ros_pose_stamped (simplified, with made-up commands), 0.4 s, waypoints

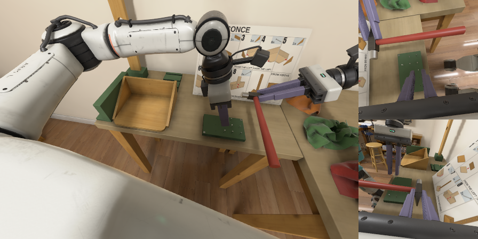R 565 -141 120, -12 86 -50, 99 14 0, 20. L 430 -34 93, 6 -36 -93, -99 -17 0, 20. Base. Head 20 52. Camera 141 25 415, 58 21 -79, 34 -94 0
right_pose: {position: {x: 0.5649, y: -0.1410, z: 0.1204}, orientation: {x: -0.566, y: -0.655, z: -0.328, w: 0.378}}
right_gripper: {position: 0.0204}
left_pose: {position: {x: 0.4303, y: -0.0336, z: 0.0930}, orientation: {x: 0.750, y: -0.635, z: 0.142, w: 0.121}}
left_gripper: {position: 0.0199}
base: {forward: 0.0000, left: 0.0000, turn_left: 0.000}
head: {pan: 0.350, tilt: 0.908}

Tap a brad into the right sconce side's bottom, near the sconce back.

right_pose: {position: {x: 0.5659, y: -0.1439, z: 0.1205}, orientation: {x: -0.569, y: -0.653, z: -0.326, w: 0.379}}
right_gripper: {position: 0.0000}
left_pose: {position: {x: 0.4323, y: -0.0473, z: 0.0543}, orientation: {x: 0.749, y: -0.634, z: 0.148, w: 0.123}}
head: {pan: 0.348, tilt: 0.908}
